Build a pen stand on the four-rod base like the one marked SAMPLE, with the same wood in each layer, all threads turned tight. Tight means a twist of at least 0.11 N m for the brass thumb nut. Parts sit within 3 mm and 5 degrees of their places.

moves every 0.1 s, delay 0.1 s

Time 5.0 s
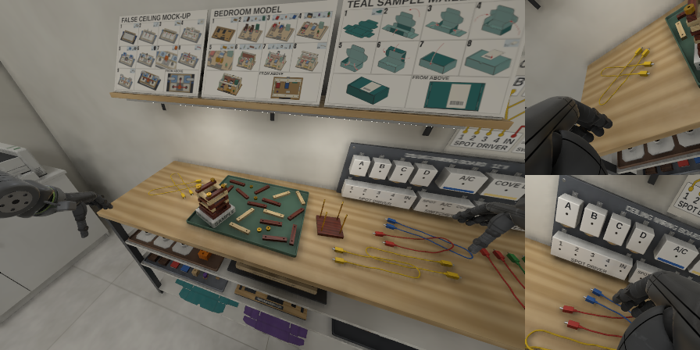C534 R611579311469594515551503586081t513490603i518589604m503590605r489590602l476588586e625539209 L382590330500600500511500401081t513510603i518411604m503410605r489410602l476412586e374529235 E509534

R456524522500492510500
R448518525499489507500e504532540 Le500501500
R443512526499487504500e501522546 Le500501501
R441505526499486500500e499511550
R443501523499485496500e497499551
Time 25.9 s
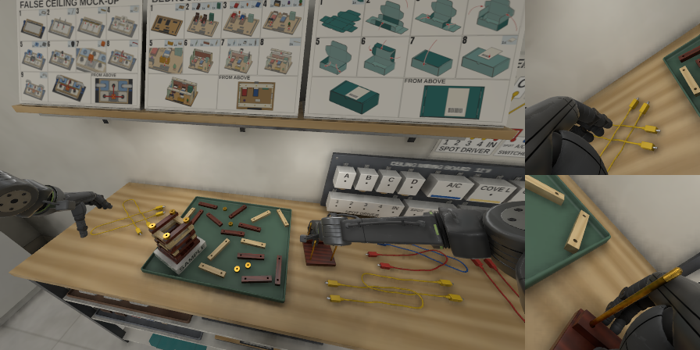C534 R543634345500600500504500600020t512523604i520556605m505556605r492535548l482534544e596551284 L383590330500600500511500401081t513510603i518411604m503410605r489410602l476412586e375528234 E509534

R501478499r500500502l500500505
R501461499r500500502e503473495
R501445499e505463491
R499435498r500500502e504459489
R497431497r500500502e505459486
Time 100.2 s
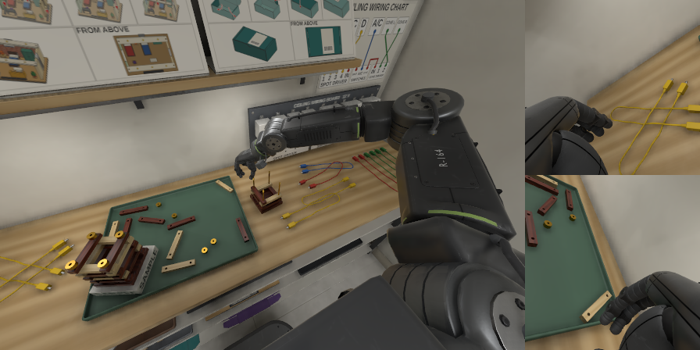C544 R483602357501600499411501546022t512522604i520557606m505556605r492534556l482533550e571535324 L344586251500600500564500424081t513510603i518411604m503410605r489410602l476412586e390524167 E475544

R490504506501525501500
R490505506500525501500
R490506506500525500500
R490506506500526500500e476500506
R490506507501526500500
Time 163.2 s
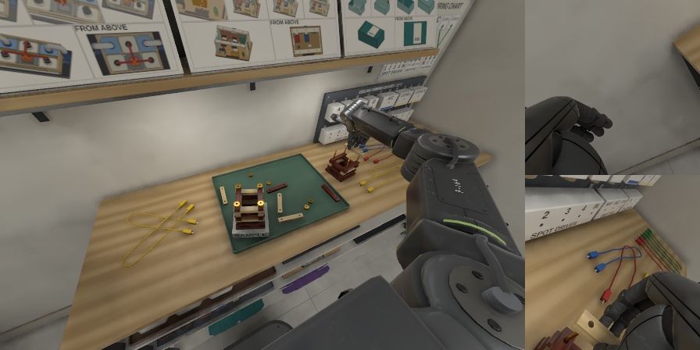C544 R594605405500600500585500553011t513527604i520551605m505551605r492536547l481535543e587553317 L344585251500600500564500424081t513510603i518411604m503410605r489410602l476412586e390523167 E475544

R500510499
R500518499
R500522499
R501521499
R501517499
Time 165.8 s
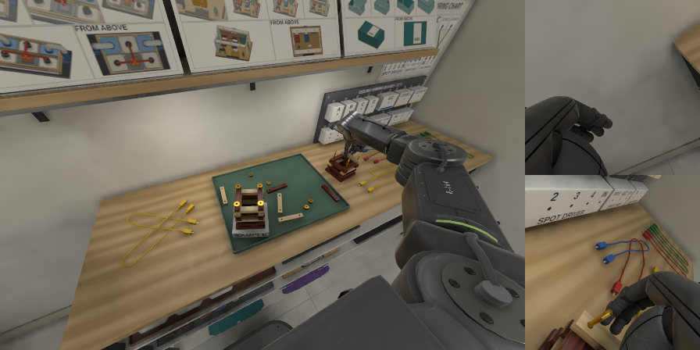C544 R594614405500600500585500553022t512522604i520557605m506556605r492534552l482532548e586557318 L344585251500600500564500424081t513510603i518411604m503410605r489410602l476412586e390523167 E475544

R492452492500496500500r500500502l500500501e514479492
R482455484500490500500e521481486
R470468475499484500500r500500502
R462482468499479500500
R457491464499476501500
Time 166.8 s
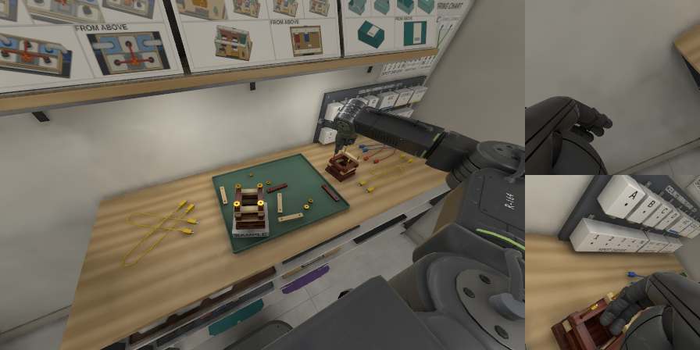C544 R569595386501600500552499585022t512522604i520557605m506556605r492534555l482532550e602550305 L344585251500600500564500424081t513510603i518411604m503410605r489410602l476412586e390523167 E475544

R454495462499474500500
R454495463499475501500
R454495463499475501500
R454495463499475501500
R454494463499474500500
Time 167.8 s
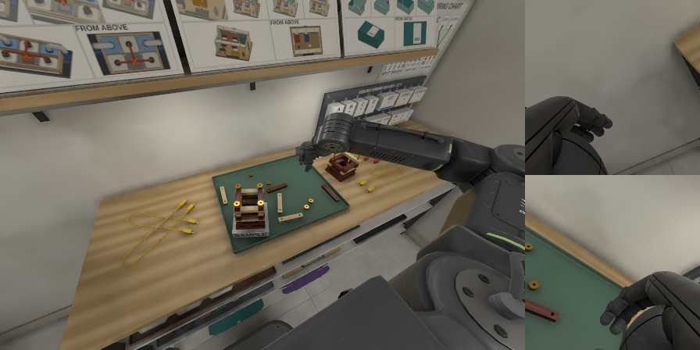C544 R531591356501600500484500599022t512522604i520557605m506556605r492534555l482532550e605550301 L344585251500600500564500424081t513510603i518411604m503410605r489410602l476412586e390523167 E475544

R455495463500474500500
R458495465499476501500
R464495470499480501500
R474497478499485501500
R485498487
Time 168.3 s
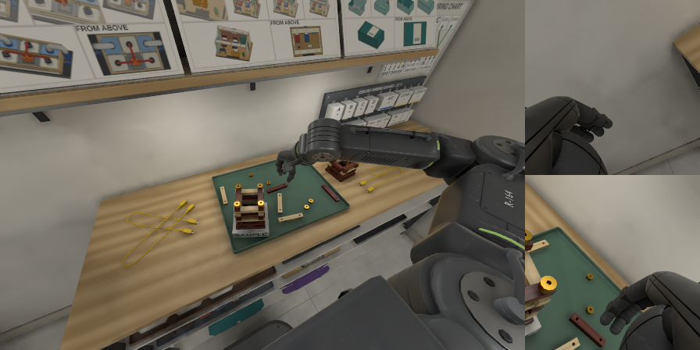C544 R514589343501600500453500588022t512522604i520557605m506556605r492534555l482532550e600549306 L344585251500600500564500424081t513510603i518411604m503410605r489410602l476412586e390523167 E475544

hold
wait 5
R501500500
hold
hold
B501504500
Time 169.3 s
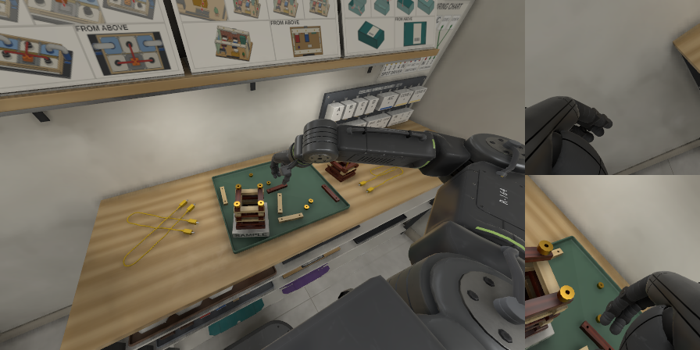C544 R511589341500600500449501586022t512522604i520557605m506556605r492534555l482532550e599549308 L344585251500600500564500424081t513510603i518411604m503410605r489410602l476412586e390523167 E475544

B503514500
B505525500
R496499498 B505527500
B503518500
hold
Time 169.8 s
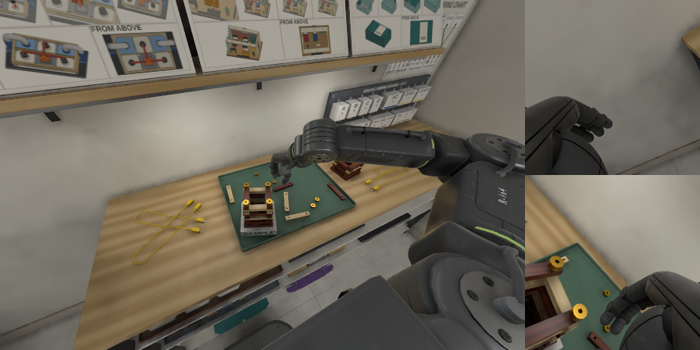C544 R511589341501600500448501586022t512522604i520557605m506556605r492534555l482532550e598549308 L343586251500600500564500424081t513510603i518411604m503410605r489410602l476412586e390523167 E475544

hold
hold
hold
hold
hold
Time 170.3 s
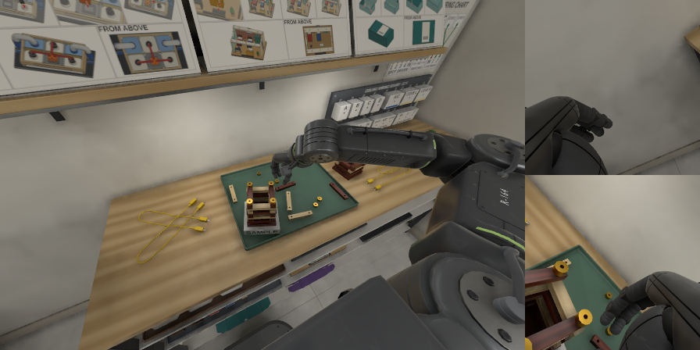C544 R511589341500600500449500586022t512522604i520557605m506556605r492534555l482532550e597549308 L343585251499600500564500424081t513510603i518411604m503410605r489410602l476412586e388523167 E475544

hold
hold
hold
hold
hold
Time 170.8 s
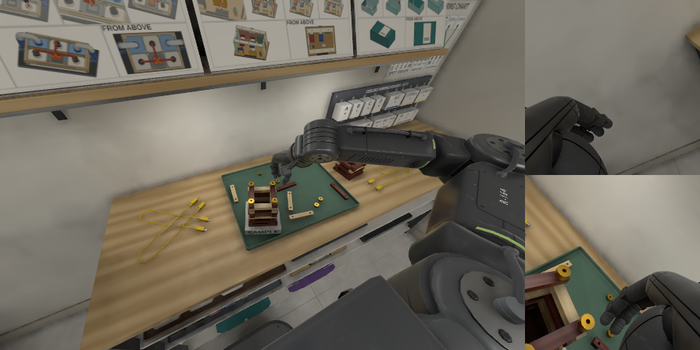C544 R512589341500600500449500586022t512522604i520557605m506556605r492534555l482532550e598549308 L344585251500600500564500424081t513510603i518411604m503410605r489410602l476412586e390523167 E475544

R501500500
R508506507500502500500
R517514514500505500500
R527527519500508500500
R533538519501511500500
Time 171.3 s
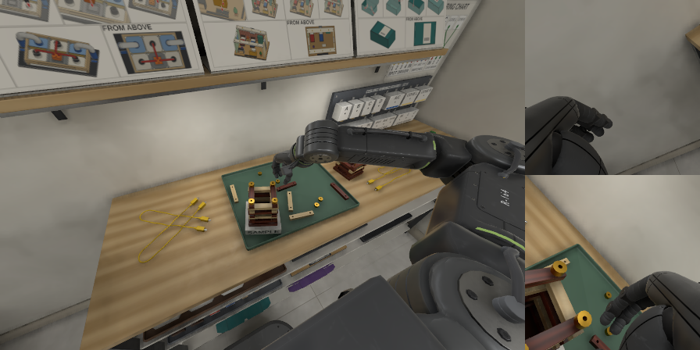C544 R513590343501600499450501587022t512522604i520557605m506556605r492534555l482532550e600549307 L344586251500600500564500423081t513510603i518411604m503410605r489410602l476412586e390523167 E475544

R534548510501513500500
R531554498501514500500
R525555482501513500500
R519552471501512500500
R513543467500510500500
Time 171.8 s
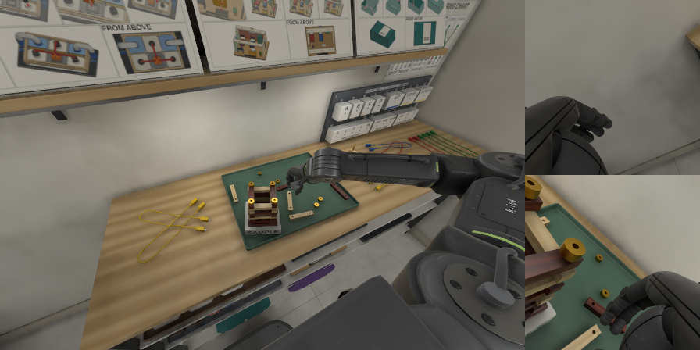C544 R526610346500600500466500594022t512522604i520557605m506556605r492534555l482532550e605553300 L344585251500600500564500423081t513510603i518411604m503410605r489410602l476412586e390523167 E475544

R509532470500508500500
R505519479
hold
hold
hold
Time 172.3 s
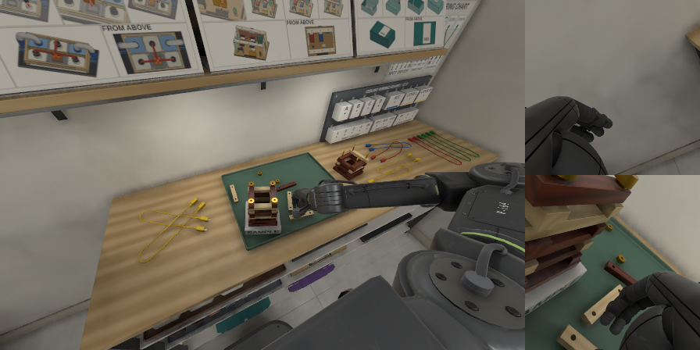C544 R529622336500600501476500597022t512522604i520557605m506556605r492534555l482532550e606556299 L344585251500600500564500423081t513510603i518411604m503410605r489410602l476412586e390523167 E475544

R501500499
hold
R502506500
R502516500
R502523500500499500500
R502524500
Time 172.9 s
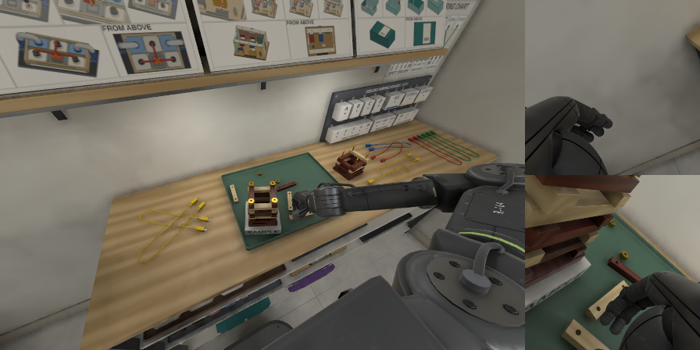C544 R529625336500600500476500597022t512522604i520557605m506556605r492534555l482532550e606556299 L344585251500600500564500424081t513510603i518411604m503410605r489410602l476412586e390523167 E475544

R502520499
hold
hold
Rm500501500
hold
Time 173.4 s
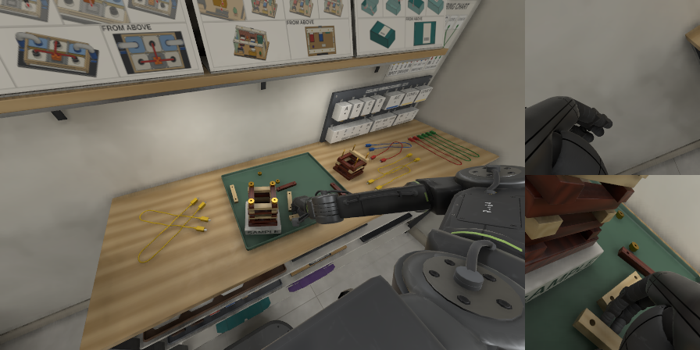C544 R530632335501600500475500597022t512522604i520557605m506557605r492534555l482532550e605558300 L344585251500600500564500424081t513510603i518411604m503410605r489410602l476412586e390523167 E475544

hold
Rt500505500i500495500m500496500
hold
Ri500495500m500496500
Rt500504500i500496500m500496500
Rt501505498i499497499m499498499r500500499
Rt502513496i499494498m499495498r500500498l501501498
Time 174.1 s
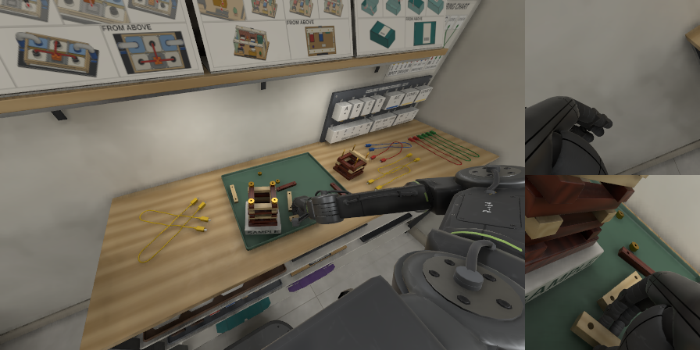C544 R530632335501600500475500597014t512526605i520552606m506553605r492534555l482532550e605558300 L344585251500600500564500424081t513510603i518411604m503410605r489410602l476412586e390523167 E475544

Rt502519493i498492497m499493497
Rt502517494m500493497r500500497
Rt502517494i499490497m500492497l501500498
Rr500500498
Rr500500498l500500498
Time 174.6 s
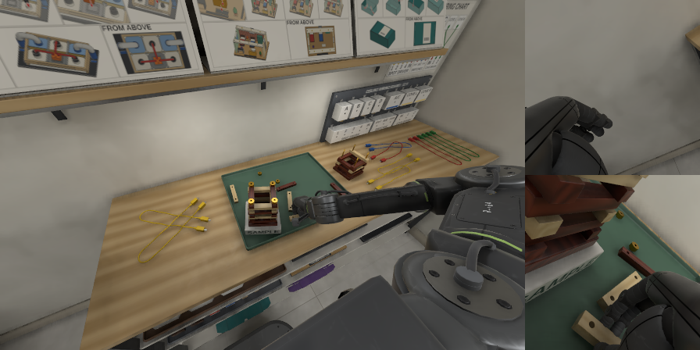C544 R530632335501600500475500597011t512528604i519552605m505552605r492534552l482533548e605558300 L344585251500600500564500424081t513510603i518411604m503410605r489410602l476412586e390523167 E475544

Rr500500498l500500498
R501493501
R502482503500501500500r500500498l500500498
R505474514500506500500
R510473531500513500500
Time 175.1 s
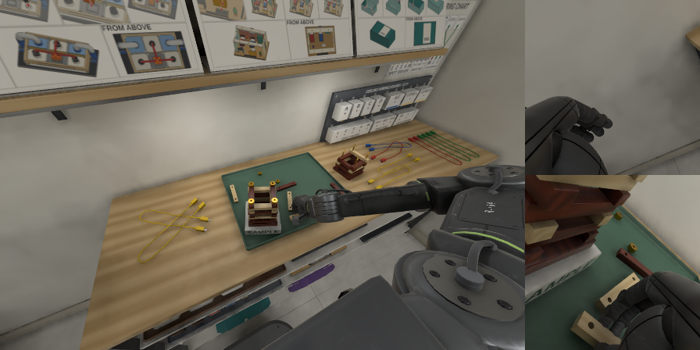C544 R530630336501600500475500597011t512528604i520551605m505552605r492534550l482533545e605558300 L344585251500600500564500424081t513510603i518411604m503410605r489410602l476412586e390523167 E475544

R515476545500518500500r500501499l500501499
R519479552500521500500
R522480553500522500500e493494511
R525481551501523500500
R528480549501524500500r499501499l500501499
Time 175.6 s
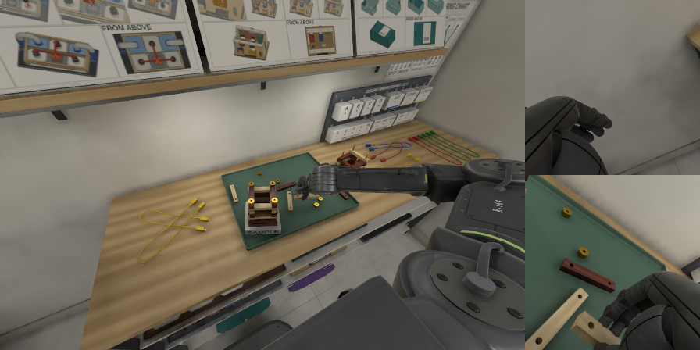C544 R536620353500600499498501600011t512528604i520551605m505552605r492534548l482534543e604556301 L344585251500600500564500424081t513510603i518411604m503410605r489410602l476412586e390523167 E475544

R530481547501524500500
R533481545501523500500
R535481543501523500500
R538482540501523499500
R540482538501524499500
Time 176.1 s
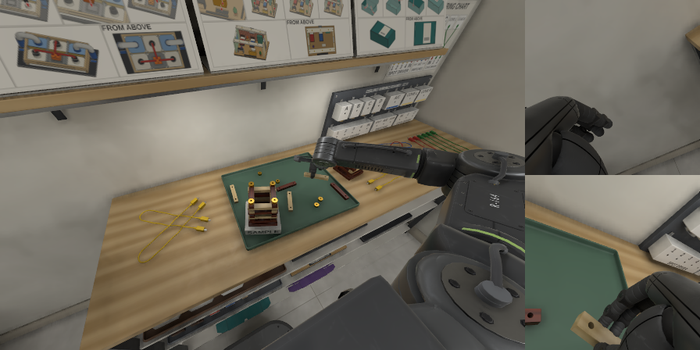C544 R548613372500600499531501595011t512528604i520551605m505552605r491535547l482535542e601554305 L344585251500600500564500424081t513510603i518411604m503410605r489410602l476412586e390523167 E475544

R542482536500523499500
R544481534501523500500
R547481531501523500500e492494509
R550482529501524500500e491491510
R552482527501524499500e490488511
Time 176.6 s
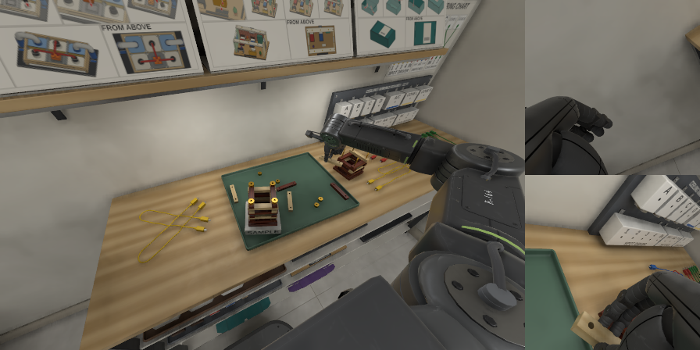C544 R565605387500600499560501580011t512528604i520551605m505552605r491535547l482535542e598553309 L344585251500600500564500423081t513510603i518411604m503410605r489410602l476412586e390523167 E475544

R554483525500523499500e488487511 Le499500502
R551484521500521499500e488490510
R545488516501518499500e489493509
R533492510501513499500e491495508
R520496505
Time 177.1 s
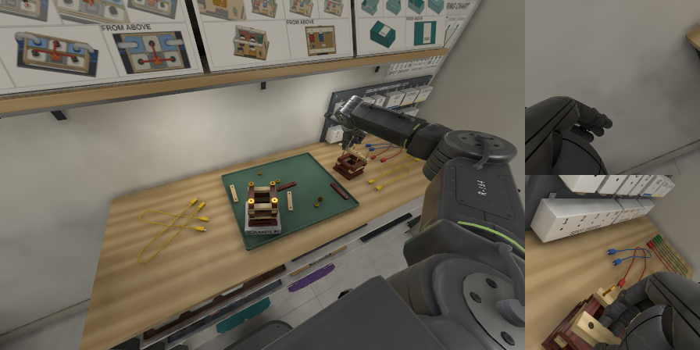C544 R585599398499600499582501558011t512528604i520551605m505552605r491535547l482535542e593549313 L344585251500600500564500424081t513510603i518411604m503410605r489410602l476412586e390523167 E475544

hold
hold
R501499499
hold
R500500499500501499500
R500507499500502499500
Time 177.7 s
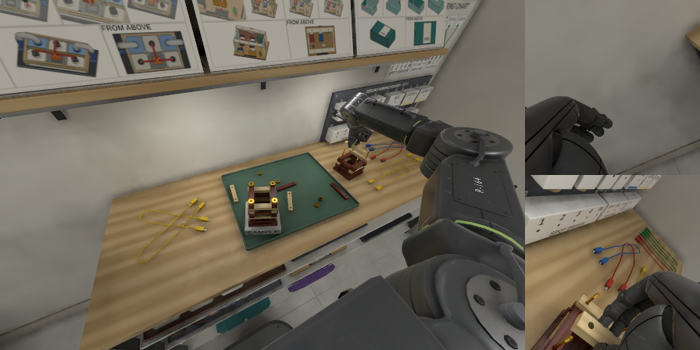C544 R590598399500600500585500553011t512528604i520551605m505552605r491535547l482535542e592548313 L344585251500600500564500424081t513510603i518411604m503410605r489410602l476412586e390523167 E475544

R499514499500503500500
R499516499500502500500
R499514499i498490496r500501499
R500511499
R500508499
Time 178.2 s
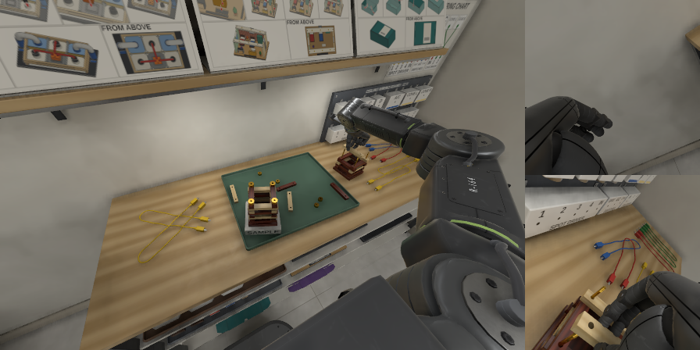C544 R589603399500600500586500550011t512528604i520551605m505552605r491535547l482535542e591549314 L344585251500600500564500423081t513510603i518411604m503410605r489410602l476412586e390523167 E475544

R500505499
hold
hold
hold
hold
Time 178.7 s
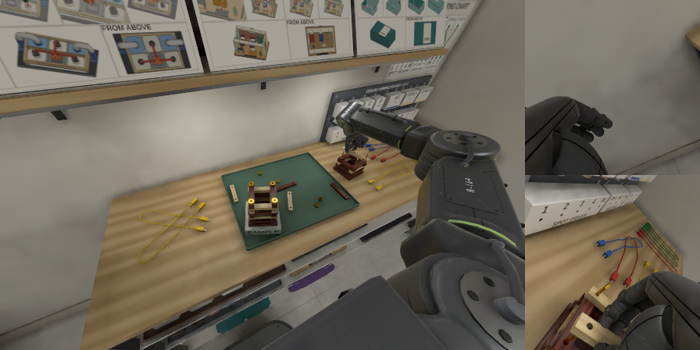C544 R589605399500600500586500550011t512528604i520551605m505552605r491536547l482535542e591550315 L344585251500600500564500424081t513510603i518411604m503410605r489410602l476412586e390523167 E475544

R501495498
R501489499
R502482499
R502479500e499490500
R502483500e499490500
hold
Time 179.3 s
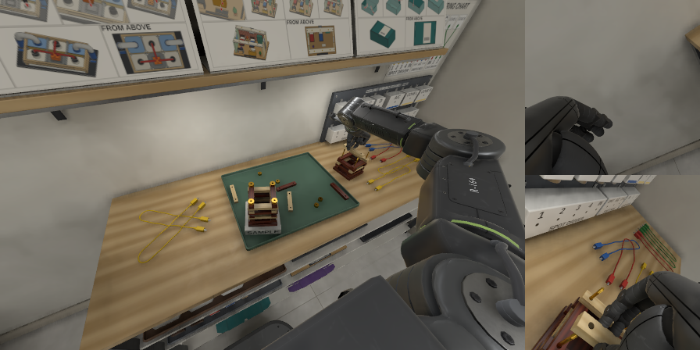C544 R589601399500600500586500550011t512528604i520551605m505552605r491536547l482535542e591549314 L344585251500600500564500424081t513510603i518411604m503410605r489410602l476412586e390523167 E475544

hold
hold
hold
hold
R499506498500503500500
R497513497499504500500e493499505
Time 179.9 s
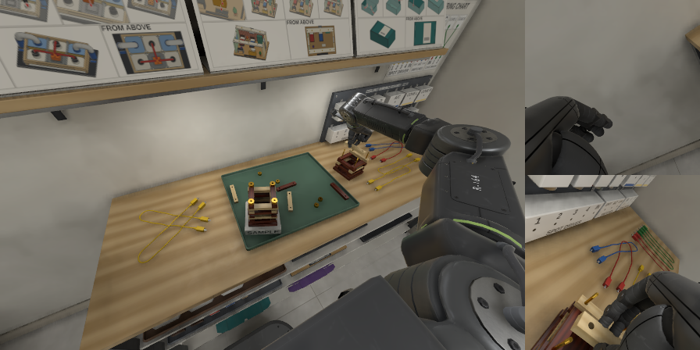C544 R590598399500600500586500550011t512528604i520551605m505552605r491536547l482535542e591547314 L344585251500600500564500424081t513510603i518411604m503410605r489410602l476412586e390523167 E475544

R497515497499504500500
R498512498
R500507499
R501504500
R501503499
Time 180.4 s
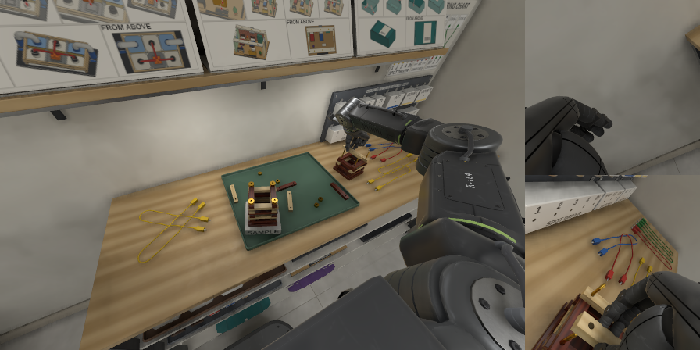C544 R589603399500600499588500547011t512528604i520551605m505552605r491536547l482535542e590547315 L344585251500600500564500424081t513510603i518411604m503410605r489410602l476412586e390523167 E475544

R500502499
R499501498
R500501498
R500501499
R500502499
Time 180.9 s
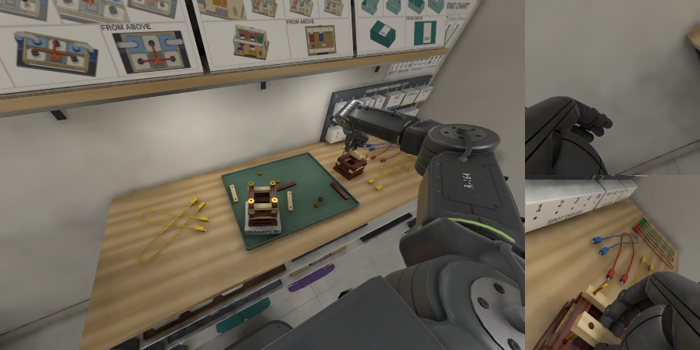C544 R589604399500600499588500547011t512528604i520551605m505552605r491536547l482535542e590547316 L344585251500600500564500424081t513510603i518411604m503410605r489410602l476412586e390523167 E475544

R500502499
hold
hold
hold
R501504499
